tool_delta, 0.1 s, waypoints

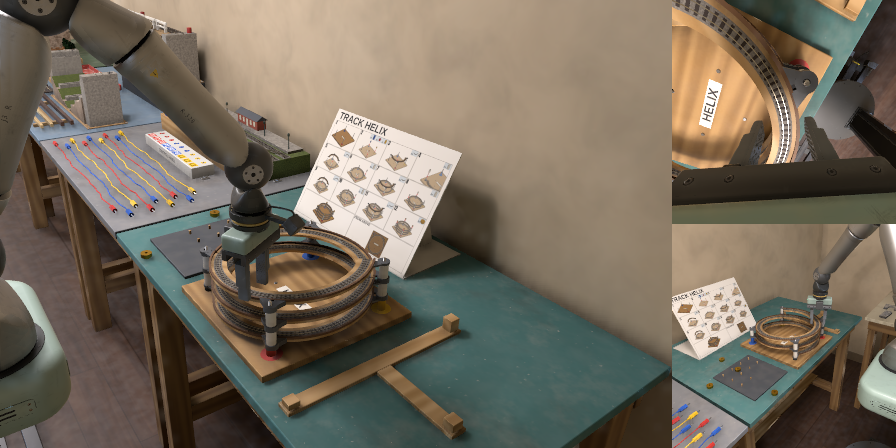R -129 563 881, 0 100 1, -42 1 -91, 47. Base. Camera 691, 1 45 89, 100 -3 0

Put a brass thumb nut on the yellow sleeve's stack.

R482486490500500500500 B500500500
